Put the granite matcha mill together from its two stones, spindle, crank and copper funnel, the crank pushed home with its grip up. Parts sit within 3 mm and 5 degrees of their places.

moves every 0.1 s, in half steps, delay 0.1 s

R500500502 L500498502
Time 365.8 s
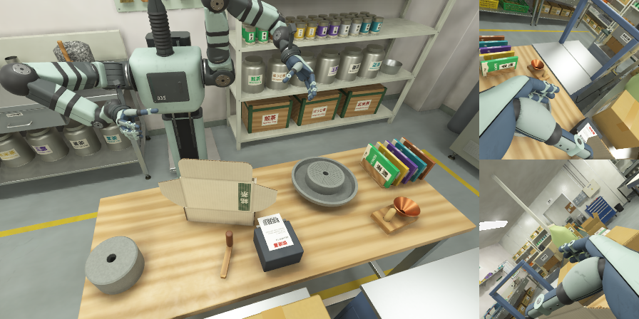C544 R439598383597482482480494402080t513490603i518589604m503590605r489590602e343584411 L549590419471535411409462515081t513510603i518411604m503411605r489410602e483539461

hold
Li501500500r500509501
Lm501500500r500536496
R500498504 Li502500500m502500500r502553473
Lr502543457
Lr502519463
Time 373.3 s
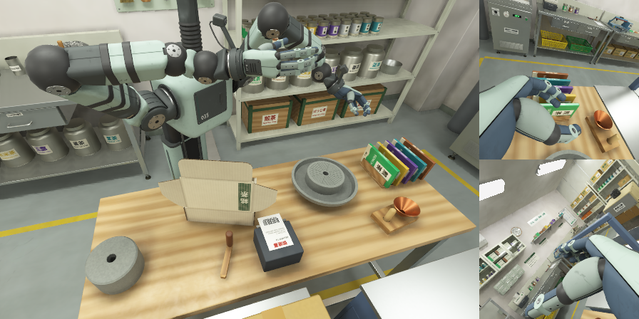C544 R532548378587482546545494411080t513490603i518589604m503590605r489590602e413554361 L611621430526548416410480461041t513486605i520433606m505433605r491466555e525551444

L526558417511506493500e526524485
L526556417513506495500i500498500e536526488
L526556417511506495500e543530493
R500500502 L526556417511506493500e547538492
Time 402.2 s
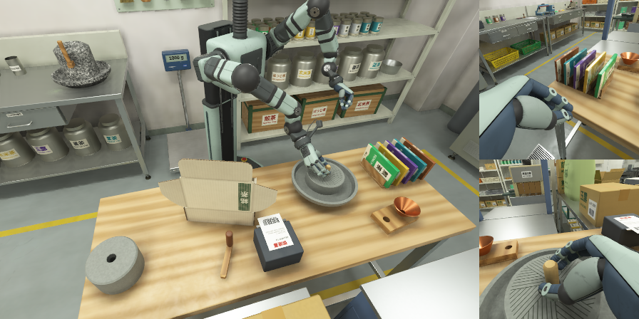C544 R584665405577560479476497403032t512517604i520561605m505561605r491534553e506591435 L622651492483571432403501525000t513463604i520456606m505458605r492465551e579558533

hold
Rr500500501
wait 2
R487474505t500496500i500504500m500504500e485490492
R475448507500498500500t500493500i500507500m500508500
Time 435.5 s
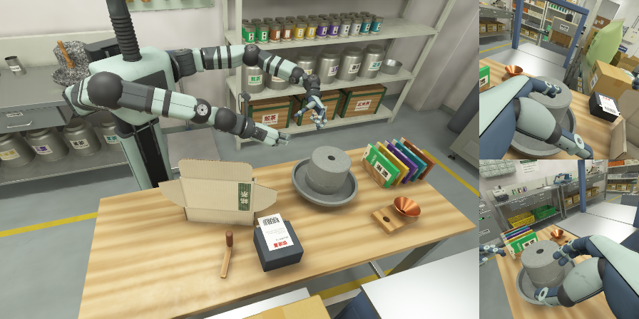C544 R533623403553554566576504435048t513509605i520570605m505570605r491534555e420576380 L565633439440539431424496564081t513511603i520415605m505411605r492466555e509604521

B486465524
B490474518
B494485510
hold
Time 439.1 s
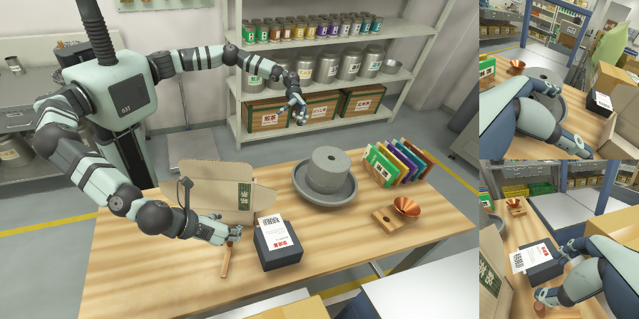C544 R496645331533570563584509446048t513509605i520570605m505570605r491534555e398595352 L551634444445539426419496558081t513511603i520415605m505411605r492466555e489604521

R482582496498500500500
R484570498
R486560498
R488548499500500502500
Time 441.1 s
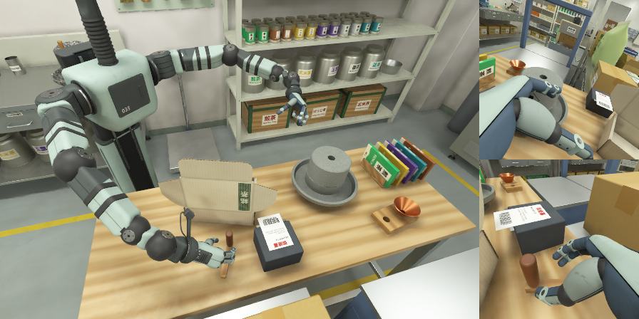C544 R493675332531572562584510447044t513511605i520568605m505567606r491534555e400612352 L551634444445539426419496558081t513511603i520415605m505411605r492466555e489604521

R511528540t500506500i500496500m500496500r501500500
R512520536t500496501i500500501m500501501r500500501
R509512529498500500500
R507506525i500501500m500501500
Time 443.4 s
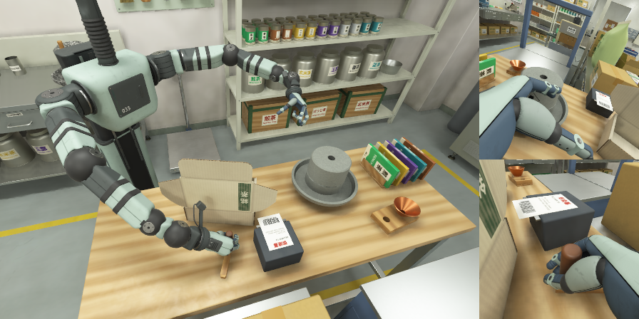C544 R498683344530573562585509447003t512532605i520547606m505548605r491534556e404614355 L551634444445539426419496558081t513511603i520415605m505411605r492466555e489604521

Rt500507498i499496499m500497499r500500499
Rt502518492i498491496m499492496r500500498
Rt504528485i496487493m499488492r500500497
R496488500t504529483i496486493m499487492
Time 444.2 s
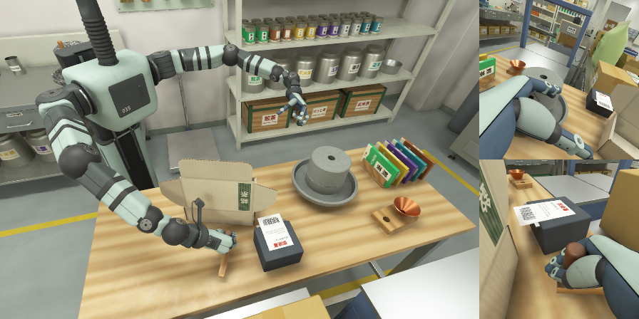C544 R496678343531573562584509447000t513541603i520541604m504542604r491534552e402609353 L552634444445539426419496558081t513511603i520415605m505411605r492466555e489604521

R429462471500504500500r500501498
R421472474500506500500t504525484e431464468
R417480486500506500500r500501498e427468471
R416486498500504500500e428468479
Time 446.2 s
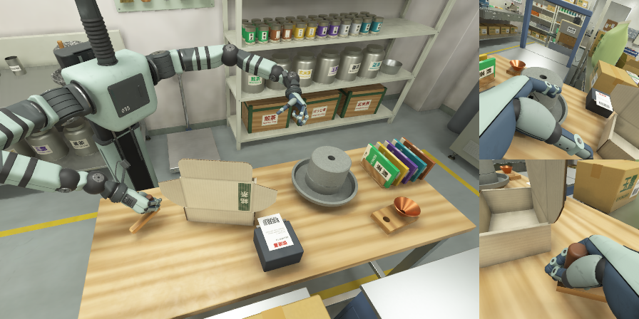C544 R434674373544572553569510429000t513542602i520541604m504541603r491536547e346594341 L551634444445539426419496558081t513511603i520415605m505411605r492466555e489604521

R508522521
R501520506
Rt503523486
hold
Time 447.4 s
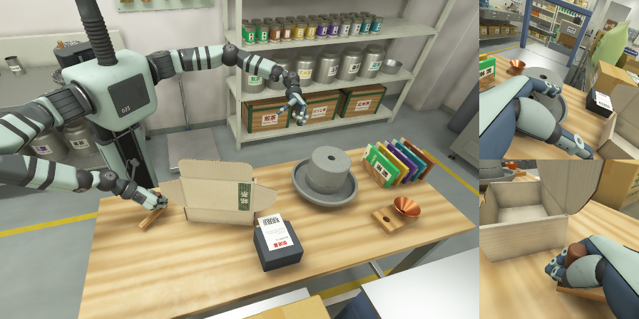C544 R437680379543573553570509430000t513542602i520540604m504541603r491536547e356597340 L551634444445539426419496558081t513511603i520415605m505411605r492466555e489604521

R498508502496494502500
R498508502498494502500
R498510502498494502500
R498510500
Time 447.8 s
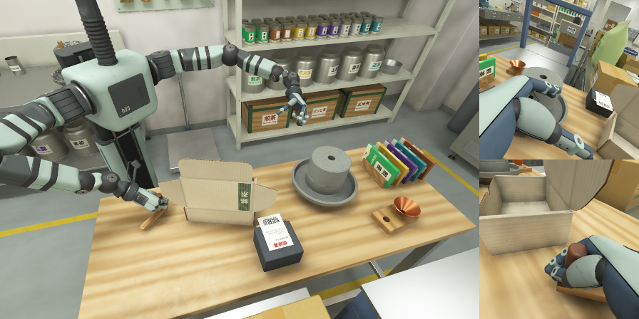C544 R437682379539575553574509433000t513543602i520540604m504541603r491536547e358597340 L551634444445539426419496558081t513511603i520415605m505411605r492466555e489604521

R498510500
R498508502
R498498500
R498496500
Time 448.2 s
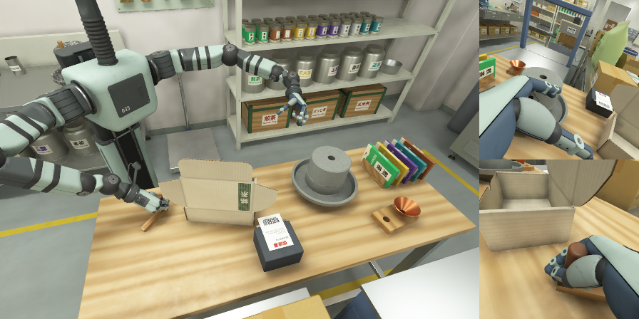C544 R437684379538576553575508434000t513543602i520540604m504541603r491536547e359598340 L551634444445539426419496558081t513511603i520415605m505411605r492466555e489604521

hold
hold
hold
hold
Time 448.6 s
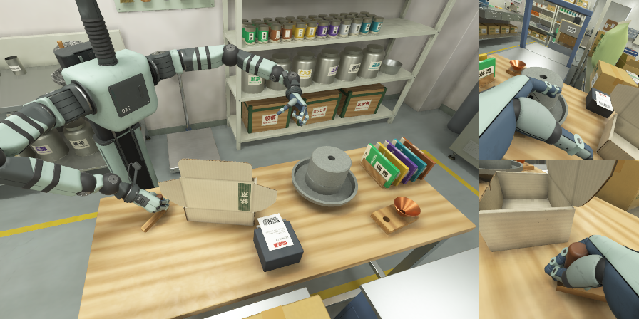C544 R437684379538576553575509434000t513543602i520540604m504541603r491536547e359597340 L551634444445539426419496558081t513511603i520415605m505411605r492466555e489604521

Rt500514493i497491496m500493496
R496500498t500502499i499499499m500499499
Rt499500500i499501500m500501500
R496498498t499499500i499501500m499501500
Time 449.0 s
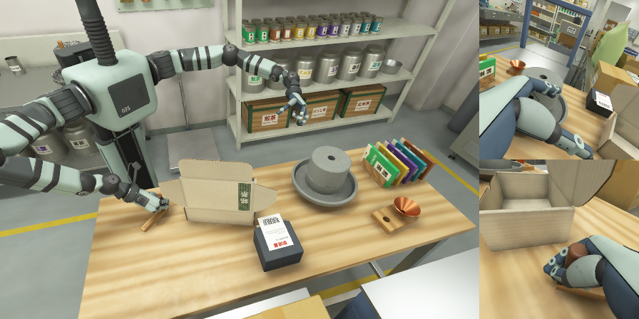C544 R437684379538576553575509434000t514542603i522540604m505541603r491536547e359597340 L551634444445539426419496558081t513511603i520415605m505411605r492466555e489604521

Ri499500500
Rt500499500i499500500m500501500
Rt500495500i500503500m500504500
Rt500487501i501507500m500510501r500499504
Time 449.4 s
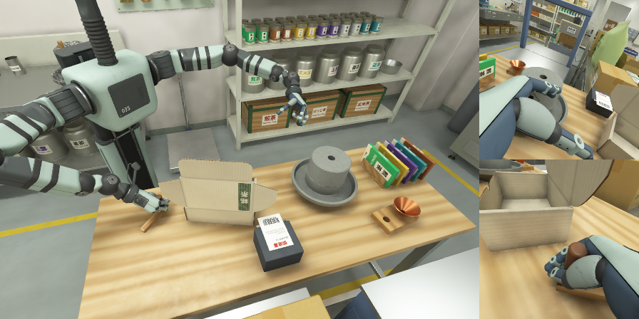C544 R436684378538576553575509434000t513541603i521543605m504543603r491536547e358597340 L551634444445539426419496558081t513511603i520415605m505411605r492466555e489604521

R496500500t499479501i500511500m500513501
R496500498t500481502i499513501m501514502r500498507
R496498498t500485501i500514501m501513501
R494498497t500491501i499511501m501509501
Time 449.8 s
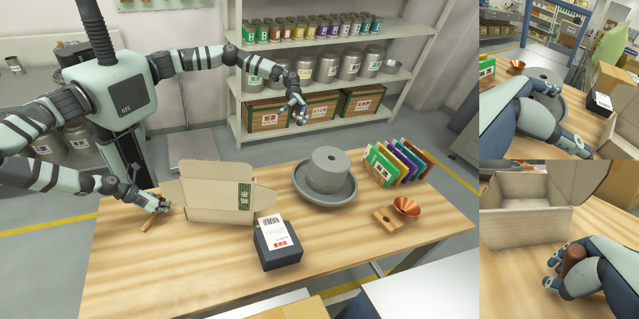C544 R436684378538576553575509434019t513524604i521554605m505556605r491535552e358597340 L551634444445539426419496558081t513511603i520415605m505411605r492466555e489604521

R494500497
R496500498t500497500i499503500r500500501
hold
hold
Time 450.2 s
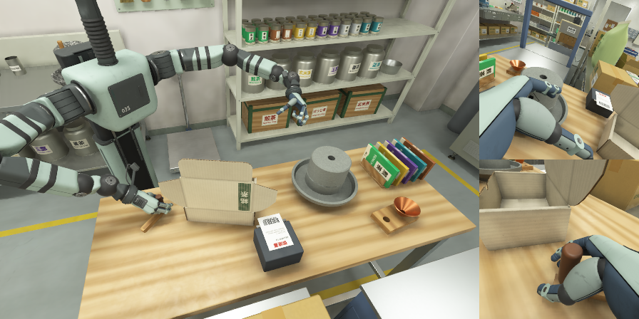C544 R436684377538576553575509434037t513515605i520564606m506565606r491534555e357597340 L551634444445539426419496558081t513511603i520415605m505411605r492466555e489604521

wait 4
R498500500
hold
hold
R495494495 L475504489502498498500t500496501i500499500m500502500
R493490491 L451512476506496499500t500493501i500503500m500505500
R489488491 L429516469508496497500t500490501i500507500m500508500
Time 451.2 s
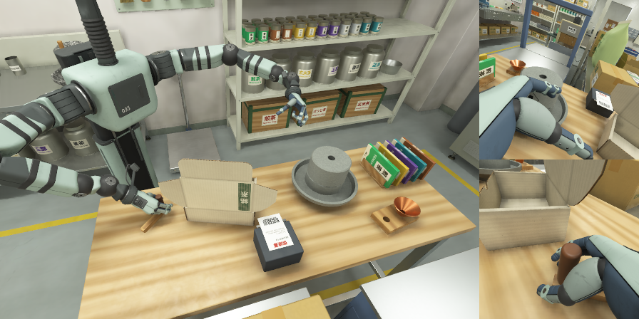C544 R436683377538576553575509434038t513514604i520565606m506565606r491534555e356597340 L550635443446540426418496557081t513510603i520415606m505411605r492466555e489603522

R487486488 L417518466509494495500t500489501i500509500m500510500
R488484486 L410518461508494497500i500509499m500511500
R488484484 L408516461508496497500i500509500m500511500
R488482484 L406516460508496497500t500496498i500503500m500505500
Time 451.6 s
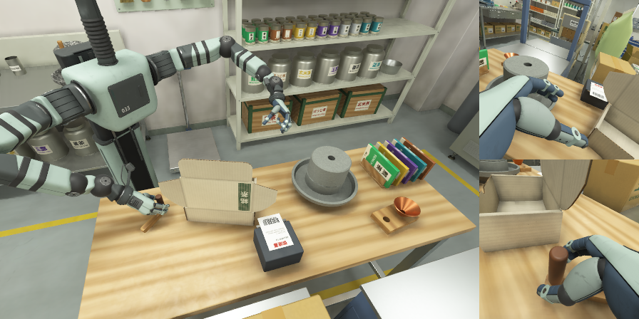C544 R433681374538576553575509434038t513514604i520565606m506565606r491534555e351595340 L533639435450546426416494554061t513497606i520425606m505423605r492466555e485598531

R488482482 L406516460506496497500t500497499m500501500
R486482482 L404514462506496499500t500494500i500505499m500505499r500500499
R486480480 L404512462506496499500t500499500i500501500m500502500r500499500e503500494
R491482477 L404512460506496497500t500498500i500501500r500500501
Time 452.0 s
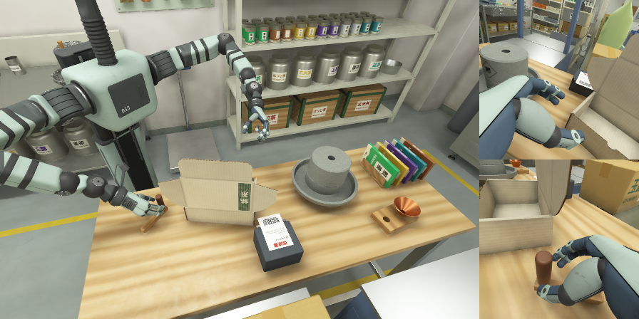C544 R431677370538576553575509434038t513514604i520565606m506565606r491534555e344593342 L513643426453551428414493550051t513493604i520430605m505429605r492466555e483596535

R493488475 L404514462508496497500r500500501
R495492473 L406514462508496497500
R499494474 L406512462506496497500
R501496474 L406512462506496499500
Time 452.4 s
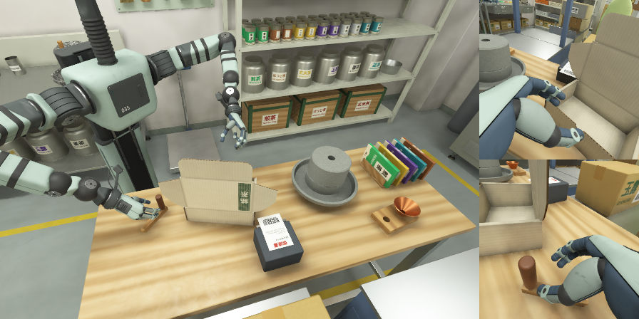C544 R430674365538576553575509434038t513514604i520565606m506565606r491534555e339591343 L492646417457556429412492547048t513491604i520430605m505430605r492466556e485594530

R503498476 L406514462506496499500
R503498478 L408516463506496497500
R502498480 L408518463506494497500e509476388
R502498480 L408522461508494497500e498470367
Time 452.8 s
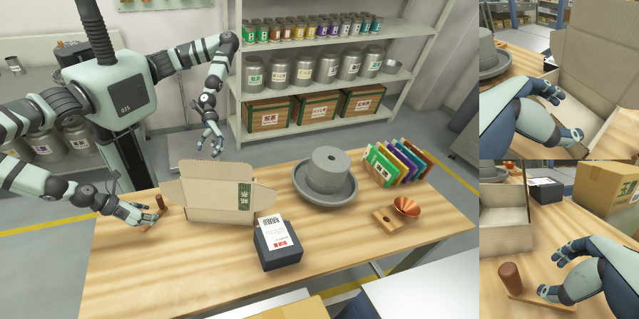C544 R430674359538576553575509434038t513514604i520565606m506565606r491534555e339591343 L472649408460560431411491544048t513491604i520430605m505430605r492466556e489589513

R502498482 L410526459508494497500e480464349
R502498482 L414530457508494497500e458466334
R502498484 L420536458508494497500
R502498486 L433540458508494497500
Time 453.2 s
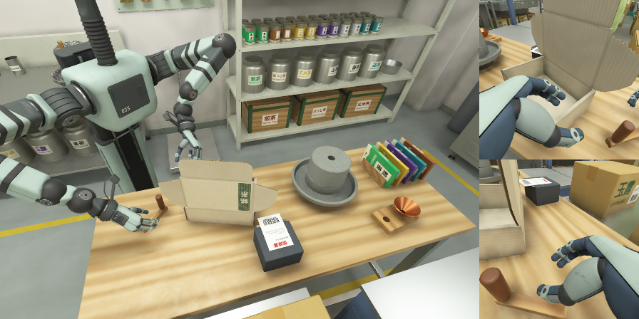C544 R431674355538575553575509434038t513514604i520565606m506565606r491534555e340590343 L452655399464565433409491540048t513491604i520430605m505430605r492466556e484582481

R501500488 L446546461508494497500
R501498488 L463548469508494497500
R501498490 L481548476508494497500
R503498492 L494544481
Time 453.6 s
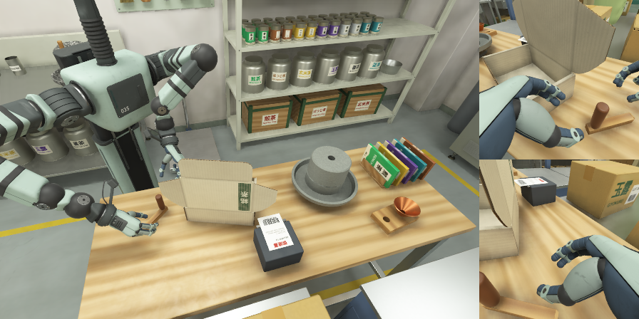C544 R431674351538575553575509434038t513514604i520565606m506565606r491534555e341590343 L440665390468570436407491536048t513491604i520430605m505430605r492466556e470584454

R503498494 L500534486504496498500
R500496498 L503520494
L500506500500500500500
R498498502
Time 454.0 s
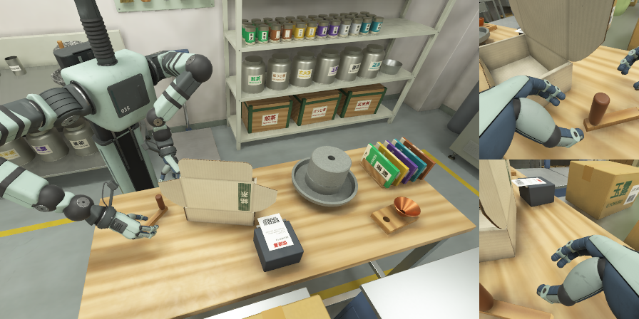C544 R432674349538576553575509434038t513514604i520565606m506565606r491534555e341590343 L440673386471572438406490533048t513491604i520430605m505430605r492466556e467589448

hold
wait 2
R500498504 L500498504
R502498504 L502498504
hold
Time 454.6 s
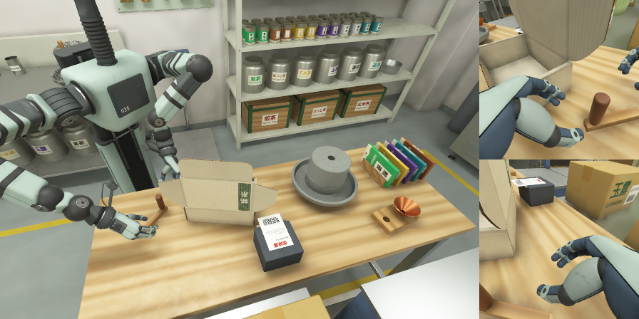C544 R432674349538576553575509434038t513514604i520565606m506565606r491534555e341590343 L440673386470572437406490533048t513491604i520430605m505430605r492466556e467589449

L502500504
hold
hold
R483482492500506500500 L491508491t500498500i500502500m500502500
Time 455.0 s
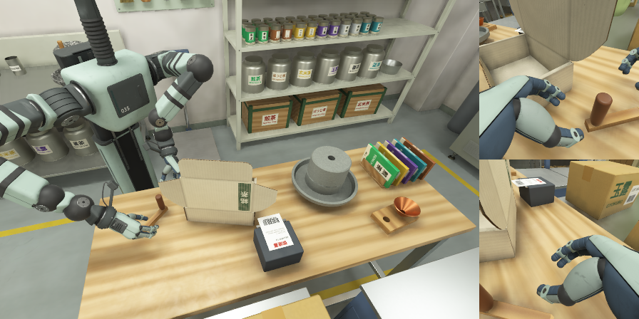C544 R432674349538576553575509434038t513514604i520565606m506565606r491534555e342590343 L441673386470572437406490533048t513491604i520430605m505430605r492466556e468589449

R468464482500512500500e442500517 L485516478500498500500t500495500i500505500m500505500
R460456479500514500500e443488523 L480522469i500505500
R456456477500516500500e469452526 L476524467498498500500t500499500i500501500m500501500
R457454475498516500500e494422530 L480522465t500491499i500504499m500504499r500500499e486542480
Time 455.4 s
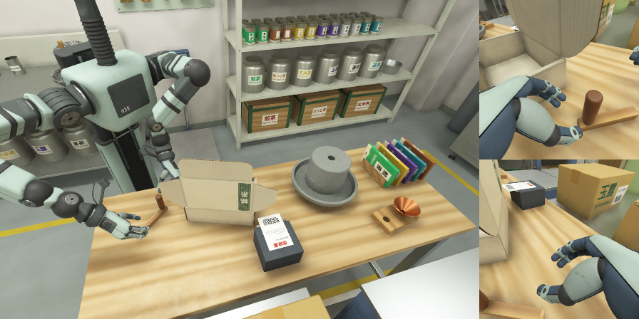C544 R427668346542575551570509429038t513514604i520565606m506565606r491534555e332589346 L438677382471572437406490532040t513487605i520434605m505434605r492466556e464593445

R461454475498516502500e512412534 L484520468t500499500i500502500m500501500e495550489
R464458478500516502500e526416535 L485516470498500500500t500497500i500502500m500502500e499548494
R468462480500514500500e532426532 L485512472t500502500i500499500e497542494
R472470485500510500500e529446526 L487506478e497532496
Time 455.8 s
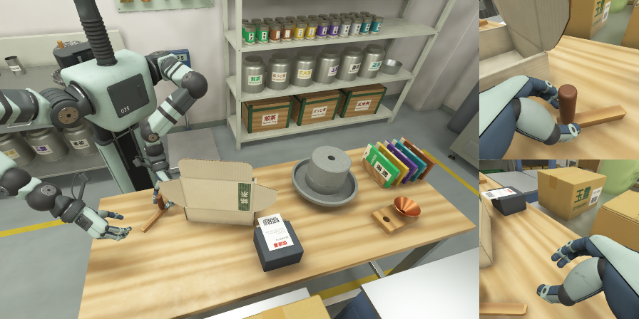C544 R418659340548576545560509421038t513514604i520565606m506565606r491534555e333570354 L434682374472572436406491532035t513484604i520437605m505436605r492466555e463603442

R477478489500508500500e522464519 L488504484e497524496
R488486497e513482510 L493502491
Re506496501
hold
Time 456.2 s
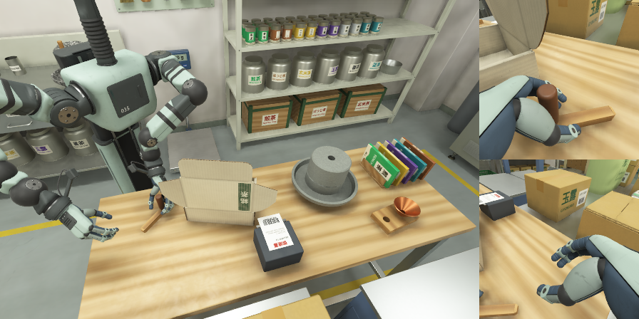C544 R414654337550576542555509417038t513514604i520565606m506565606r491534555e338561359 L432683370472572436406491532036t513485604i520436605m505437605r492466555e462608441

hold
Lt500499500i500501500m500501500
Lt500495500i500504500m500505500
hold
Li500504500m500505500
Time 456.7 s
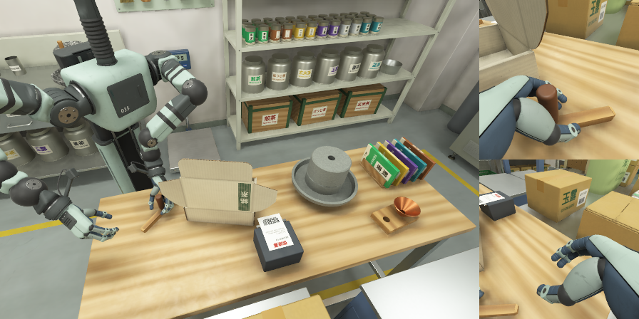C544 R414654337550576542555509417038t513514604i520565606m506565606r491534555e338561359 L432683370472571436406491532031t513482604i520438605m505439605r492466555e462608442

Lt500497500i500504500m500505500
Lt500497500i500504500m500505500
Lt500497500i500504500m500505500
Lt500496500i500504500m500505500
